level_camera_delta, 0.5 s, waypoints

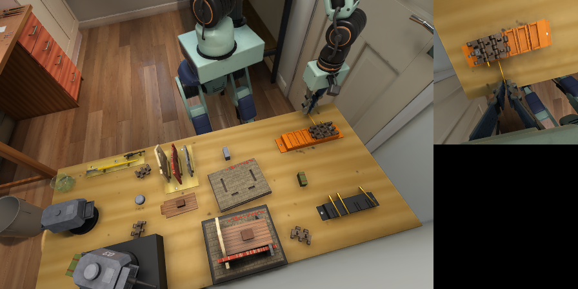R 274 571 475, 0 100 2, -97 0 -23, 7. Base. Camera 619, -7 86 51, 100 8 0

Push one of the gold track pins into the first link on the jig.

R501500492500500501493 B500500500
